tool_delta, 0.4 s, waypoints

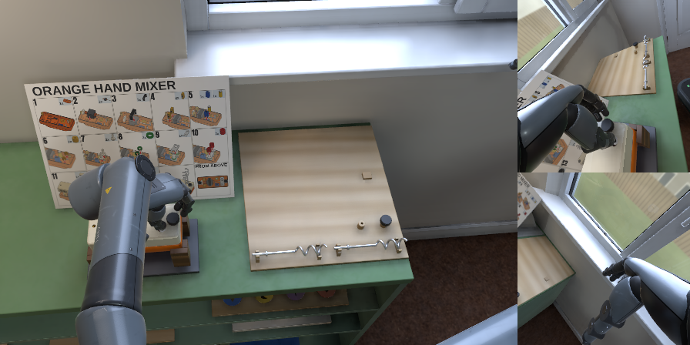R 521 606 579, 0 100 0, -40 0 92, 96, tips 17 -13 122, 29 106 123, 6 107 125, -18 107 121. L -143 852 433, 0 100 -1, -71 -1 -71, 31, tips 17 -23 123, 26 -71 125, 6 -70 124, -13 -40 66. Camera 1011, 3 84 53, 100 -4 0

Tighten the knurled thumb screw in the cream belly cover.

R500500500500500500500t500500500i500500500 L501498498502500420499t500500500i500500500m500500500r500500499
